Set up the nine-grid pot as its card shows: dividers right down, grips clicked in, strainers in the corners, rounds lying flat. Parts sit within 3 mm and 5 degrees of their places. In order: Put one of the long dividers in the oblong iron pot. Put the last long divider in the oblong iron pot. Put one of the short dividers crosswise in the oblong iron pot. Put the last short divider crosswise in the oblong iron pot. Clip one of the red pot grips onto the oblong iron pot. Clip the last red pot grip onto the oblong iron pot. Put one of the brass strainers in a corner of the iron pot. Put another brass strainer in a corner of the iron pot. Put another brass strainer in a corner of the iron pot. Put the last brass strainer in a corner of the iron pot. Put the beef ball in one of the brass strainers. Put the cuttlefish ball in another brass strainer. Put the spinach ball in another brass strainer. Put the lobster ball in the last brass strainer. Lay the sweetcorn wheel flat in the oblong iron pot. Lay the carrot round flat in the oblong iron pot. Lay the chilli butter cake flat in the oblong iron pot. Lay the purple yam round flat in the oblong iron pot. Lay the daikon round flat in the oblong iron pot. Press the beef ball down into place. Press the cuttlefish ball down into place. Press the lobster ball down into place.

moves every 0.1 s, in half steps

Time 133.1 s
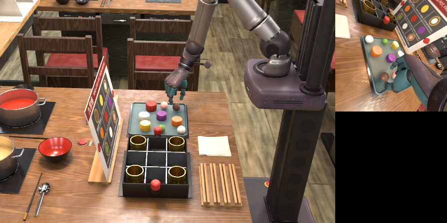C532 R516746670500600500429500430028t515517625i515577625m507544574r490540566l479539560e546609674

R503544500
R503536500
R503522500
hold
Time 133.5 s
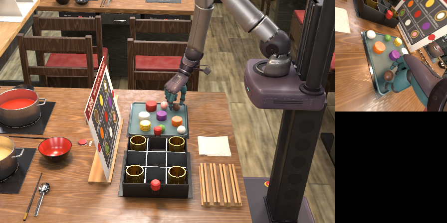C532 R516752671501600500428500430028t515517625i515577625m507544574r490540566l479539560e543614676

hold
Rt500505500i500496500
hold
Rt500505500i500496500
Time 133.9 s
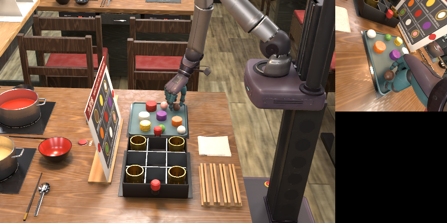C532 R516752671500600500428500430023t515520625i515574625m507544574r490540566l479539560e542615676

Rt500505500i500496500
Rt500505500i500496500
Rt500505500i500496500
Rt500501500i499500500
Rt500503499i500497499m500500499r500500499l500501499
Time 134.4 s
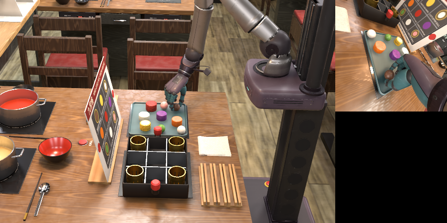C532 R516752671500600500428500430017t515525625i515571625m507544574r490540566l479539560e542615676

R500496500m500500497r500501498l501501498
R501480499t500505499i501495499r500500497
R500456497m500500497r500500497l500500498
R498426486r500500498l500500498
